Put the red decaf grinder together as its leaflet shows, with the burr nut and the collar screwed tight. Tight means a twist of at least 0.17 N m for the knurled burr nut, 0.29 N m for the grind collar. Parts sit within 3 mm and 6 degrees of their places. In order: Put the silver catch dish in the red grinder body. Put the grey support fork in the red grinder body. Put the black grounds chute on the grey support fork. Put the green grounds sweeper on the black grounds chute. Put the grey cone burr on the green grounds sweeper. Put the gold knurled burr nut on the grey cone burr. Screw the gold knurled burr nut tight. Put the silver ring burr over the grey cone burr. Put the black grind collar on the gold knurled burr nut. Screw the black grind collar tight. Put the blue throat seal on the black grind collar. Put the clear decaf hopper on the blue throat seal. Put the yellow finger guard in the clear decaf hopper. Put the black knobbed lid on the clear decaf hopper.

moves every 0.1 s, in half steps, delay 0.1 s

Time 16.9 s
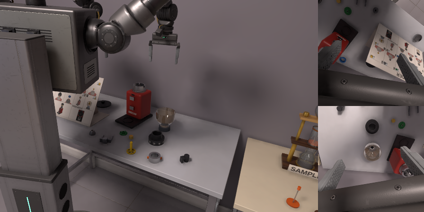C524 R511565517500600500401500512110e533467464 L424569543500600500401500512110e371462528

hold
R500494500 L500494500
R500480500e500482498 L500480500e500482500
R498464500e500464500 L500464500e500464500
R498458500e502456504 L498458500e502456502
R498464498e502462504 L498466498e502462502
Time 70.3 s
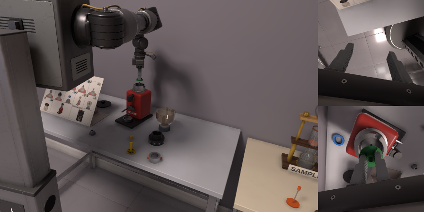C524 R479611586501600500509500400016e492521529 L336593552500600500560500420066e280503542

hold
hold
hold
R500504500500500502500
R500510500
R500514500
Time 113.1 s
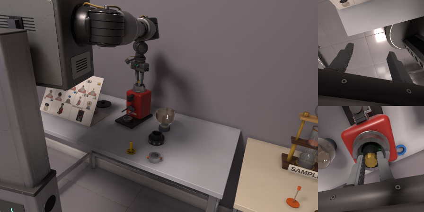C524 R479617586500600499425500566024e491531529 L336593552500600500560500420066e280503543

R500500498500500502510
R500500498500500500508
hold
R500498500500498500500
R500500500500484500500e500490502
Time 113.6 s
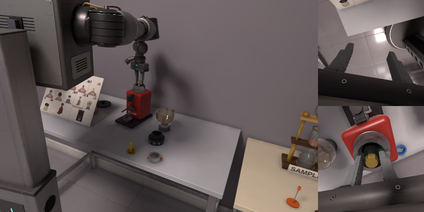C524 R479617585500600499425500566032e491531529 L336593552500600500560500420066e280503543

R500500500500462500500
R500500500500432500500
R500498500500406502500
R500498500500388500500
R500500500500384500500
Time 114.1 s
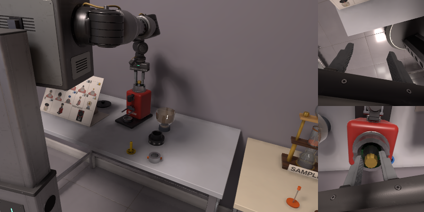C524 R479617585500600499402500518032e491528530 L336593552500600500560500420066e280503543

R500500500500382500500e496470502
R500498500500384500500
R500498500500384500500
R500500500500384500500e498490500
R502500500500382500500
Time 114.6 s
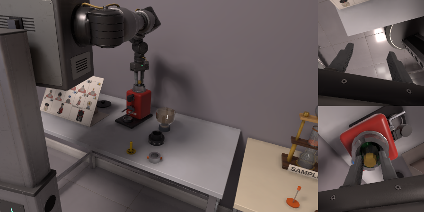C524 R479617585501600499436500423032e490522530 L336593552500600500560500420066e280503543

R502502498500382500500e506500500
R500500500500382500500e504502500
R500500500500384500500e504502500
R500498500500382500500e502498498
R500500500500382500500
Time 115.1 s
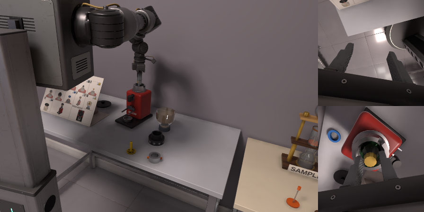C524 R479617585501600500535500406032e490521530 L336593552500600500560500420066e280503543

R500500500500384500500e502498500
R500500500500384500500e504502500
R500500500500384500500e504506498
R500500500500384500500e502504498
R500500500500382500500
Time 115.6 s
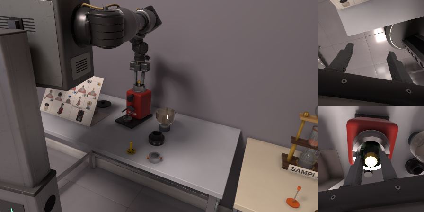C524 R479617586500600501599500483032e491521530 L336593552500600500560500420066e280503543

R500500498500384500500e502496500
R498498498500394500500e504502500
R500500500500414500500
R500500500500442500468e502508500
R500498500
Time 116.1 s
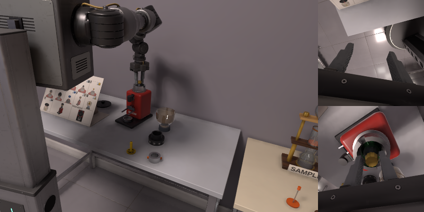C524 R479617585500600501574500567032e491520530 L336593552500600500560500420066e280503543

hold
hold
R500500498500514500500
R500500498500540502500
R500500498500572502500
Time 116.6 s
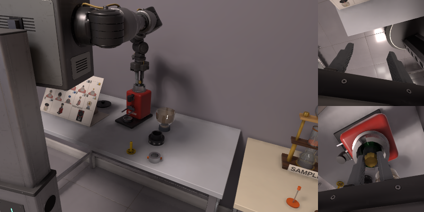C524 R479617586500600501574499567024e492522530 L336593552500600500560500420066e280503543

R500500498500602500500
R500500498498618500500
R500502498500624502500
R500502496500622502500e504514500
R500502496500622500500
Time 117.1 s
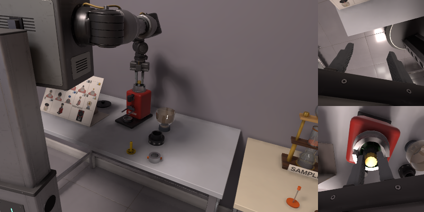C524 R479617586500600501598500479024e492527529 L336593552500600500560500420066e280503543

R500502496498624500500e492502500
R498502496500624502500e498498504
R498502496500622502500e500498504
R498502496500624502500e498502504
R500502496500618500500e498504502
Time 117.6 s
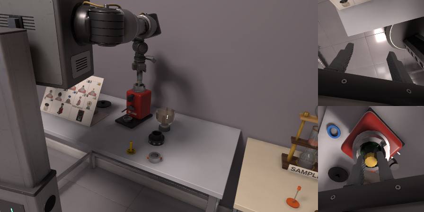C524 R479617586501600501525500403024e492527529 L336593552500600500560500420066e280502543

R500502498500604500500e496502504
R500502498500586500500
R498500498500572502500e500498502
R498500498500560502500
R500500498500554500500e498498502
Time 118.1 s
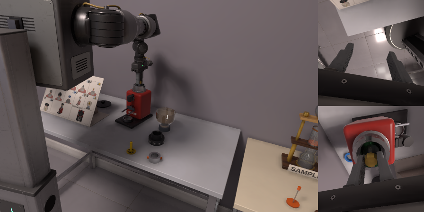C524 R479617586501600500447500415024e491528529 L336593552500600500560500420066e280503543

R500500496500556500500
R498500498500554500500e500498500
R498500498498554500500
R498500498498556500500e494500500
R498500498500550500500
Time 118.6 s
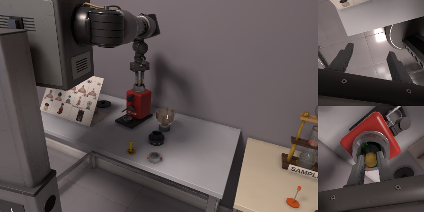C524 R479617586501600499414500449023e491528530 L336593552500600500560500420066e280503543

R500500500500482500500 Le500498502
Re494500498
hold
hold
hold
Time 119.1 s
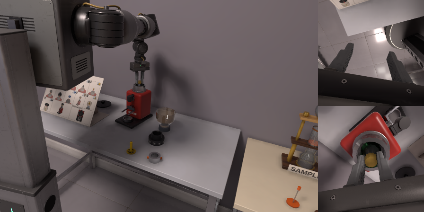C524 R479617586501600499415500447023e490528530 L336593552500600500560500420066e280503543

R500500500500510500500
R500500500500522500500e500494498
R500500500500520500500
hold
hold
R500498500500504500510
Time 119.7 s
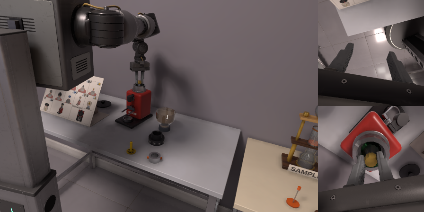C524 R479617586501600499411500455023e490527530 L336593552500600500560500420066e280503543

R500498500500502500508
hold
hold
R500500500
hold
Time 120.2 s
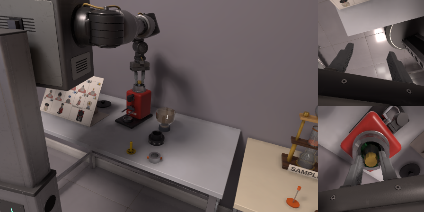C524 R479617586501600499410500456031e490527530 L336593552500600500560500420066e280503543

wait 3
R500490498
R500478498
R504470494
R508472486e526466494
R519488466
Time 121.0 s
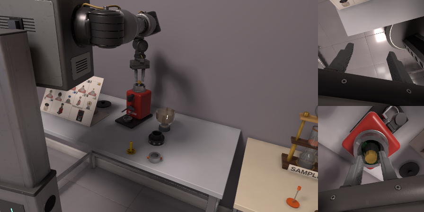C524 R479614585501600499410500456031e492525529 L336593552500600500560500420066e280503543

R531506443500500500508
R541524423
R544532409500498500512
R540534401500496500500
R534534399500496502504e585510442
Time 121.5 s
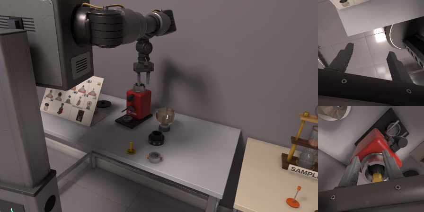C524 R487616570501600500410501456044e511523520 L336593552500600500560500420066e280503543

R526530400500494502500
R522530396500494500504
R518532394500496500500
R516532394498496500503
R516532396498494502500
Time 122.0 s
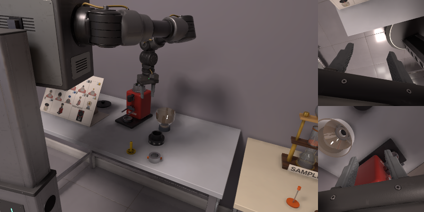C524 R494624543501600501412501452052e531527505 L336593552501600500560500420066e280503543

R516534394498494502504e545520441
R518536398500496500500e543520439
R520538400500496500504e539524437
R522540398500494500500e537526433
R524542400500494500505
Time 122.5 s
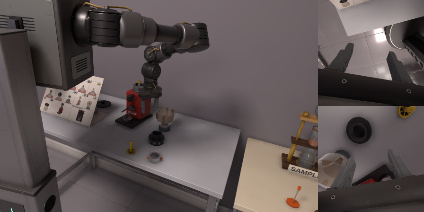C524 R498633517501600500414501448063e543533489 L336593552501600500560500420066e280503543

R524544400
R524546400500496502505
R522548402500494502500
R522550406500494500500
R519552420
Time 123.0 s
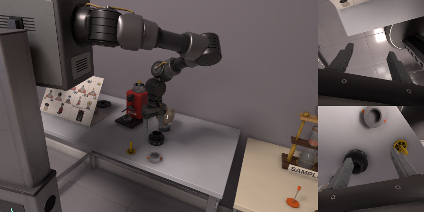C524 R504645491500600500417500444073e551540469 L336593552500600500560500420066e280503543

R515550436
R509540460e504514474
R506528480
R502514496
R500506500
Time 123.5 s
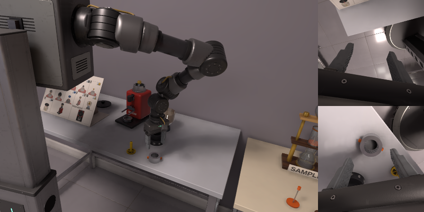C524 R507656476500600500418501443073e553545458 L336593552500600500560500420066e280503543

hold
hold
hold
R500506500
R498518502
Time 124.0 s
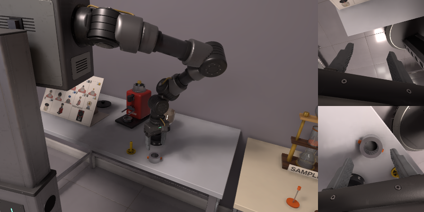C524 R508657476500600500418500443073e552545458 L336593552500600500560500420066e280503543

R498536502
R498548502
R500554502
R500548502
R500538500
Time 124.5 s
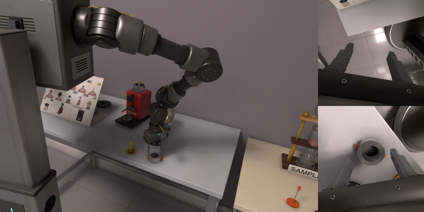C524 R507668477500600500418500443073e550551461 L336593552500600500560500420066e280503543

R500524498
R498512500500500502500
hold
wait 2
R500500498500500500460
R500500498500500500460
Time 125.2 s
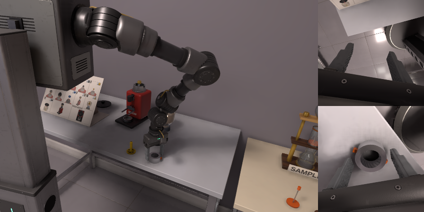C524 R507672477499600500418500443073e548555462 L336593552500600500560500420066e280503543

R500500500500500500460
R500498500500500500460
R500498500500498500490
R500498500500500500490
R500498500500500500490
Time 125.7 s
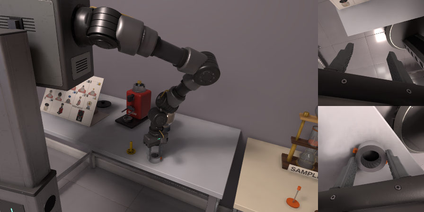C524 R507672477499600500418500443056e549555461 L336593552500600500560500420066e280503543

hold
hold
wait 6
R498486500
R498474504
R496462518500504500500e504476512
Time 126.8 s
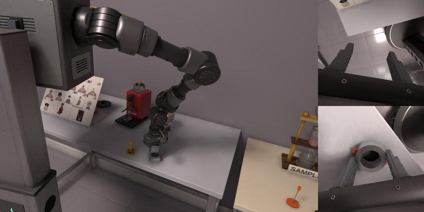C524 R507670477499600500418500443056e549555461 L336593552500600500560500420066e280503543

R493454536500508500500
R489444560500510498500
R483438578500512498500
R482434588498514500500
R482432590498516500500
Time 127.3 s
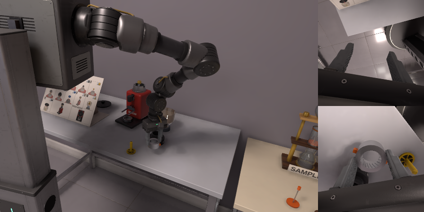C524 R505658490500600500414500450056e549548468 L336593552500600500560500420066e280503543

R482432590500516500500e481462566
R480432588500514500500e479458566
R480430588500514500500e475458564
R480430586500514498500e475460558
R480428586500516500500e471460557
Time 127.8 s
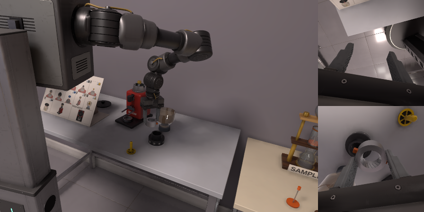C524 R500640513500600499408500462056e544539484 L336593552500600500560500420066e280503543

R480428586500516500500e471456555
R480428586500514500500e469454553
R482428586502514498500e465454553
R482428586500516498500
R482430586500516500500
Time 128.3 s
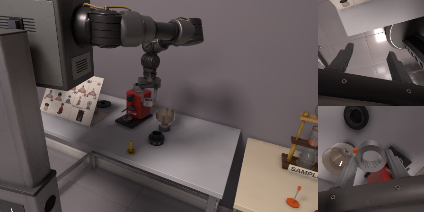C524 R495622536500600500403500475056e536527498 L336593552500600500560500420066e280503543

R480434590500514500500e449444553
R480444592502514500500e443448553
R474452598502514500500e429454559
R470462599500516500500e421464559
R464468603502514498500e409474562
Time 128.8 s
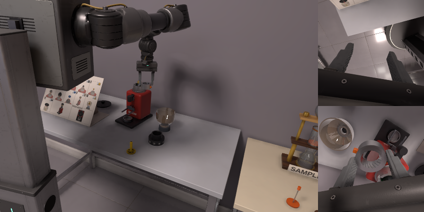C524 R489608560500600499401500488056e523516512 L336593552500600500560500420066e280503543

R460482599502514498500e405494558
R460488591
R465496575502504500500
R477502552
R487506530
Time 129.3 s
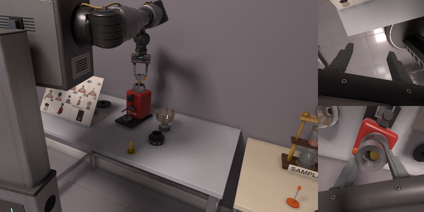C524 R480605583500600499400500496056e499514527 L336593553500600500560500420066e280503543

R494504512
hold
hold
hold
R500498500
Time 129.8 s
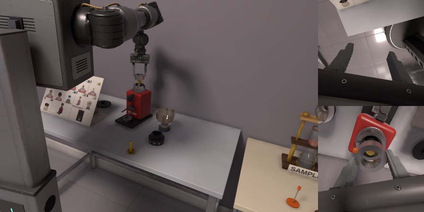C524 R479606586500600500400500496056e493516529 L336593552500600500560500420066e280503543

hold
hold
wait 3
R502498498
R502500498
hold
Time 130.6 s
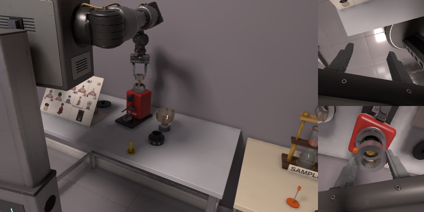C524 R479606586500600500400500496056e493516529 L336593552500600500560500420066e280503543

hold
hold
R498504498
R498512498500502502500
R500524500
R502532500
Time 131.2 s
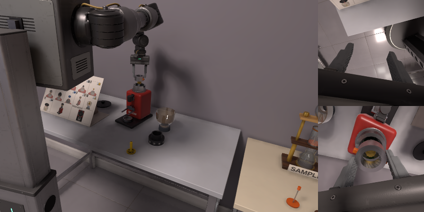C524 R479608585499600500400499497056e493517529 L336593552500600500560500420066e280503543

R500528500
R498518498
R500506500
R500500498
hold
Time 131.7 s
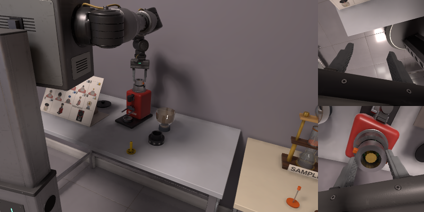C524 R479614586499600500400499497056e492522529 L336593552500600500560500420066e280503543

hold
hold
R500498500
R500502500502500498500
R500506500
R500508500
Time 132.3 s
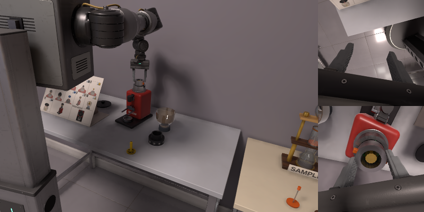C524 R479614586500600501400500497056e492522529 L336593552500600500560500420066e280503543

R500508500
R500510500
R500510498
R500510498
R500508500
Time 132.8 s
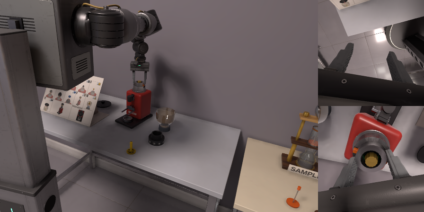C524 R479618586500600501400500497056e492524529 L336593552500600500560500420066e280503543

R500508500
R500506498
hold
R500500500
hold
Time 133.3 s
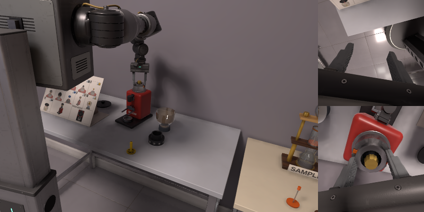C524 R479619586500600501400500497056e492526529 L336593552500600500560500420066e280503543

hold
R500502500500500500511
hold
hold
hold
hold
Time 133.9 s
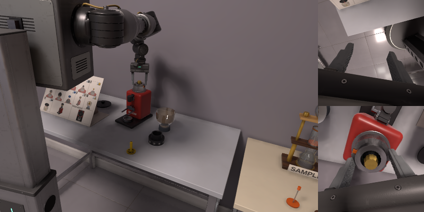C524 R479619586500600501400500497067e491526530 L336593552500600500560500420066e280503543

hold
R500490500
R500478496500498500500
R506470486500488500500
R511472470500474500500
R521480444500454500500e567460471
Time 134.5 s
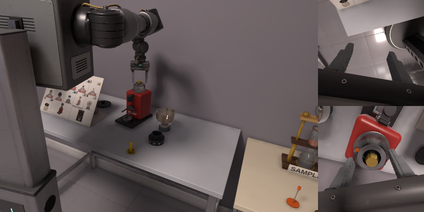C524 R480615584500600501400500491067e494523529 L336593552500600500560500420066e280503543

R529490421500436500503e583456460
R534498405500424500500
R536504399498420500500
R538512399498420500500
R540518401498418500500
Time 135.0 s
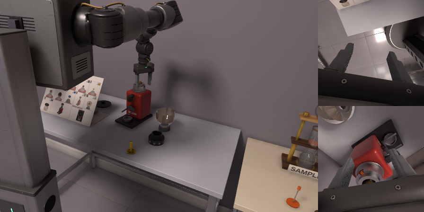C524 R487614562500600501423501436070e514514519 L336593552500600500560500420066e280503543

R542526405498420502500
R544532407498420500500e569520441
R546542411500418500500e571542435
R546550415500418500503e563556435
R545556421500420500500e551550441
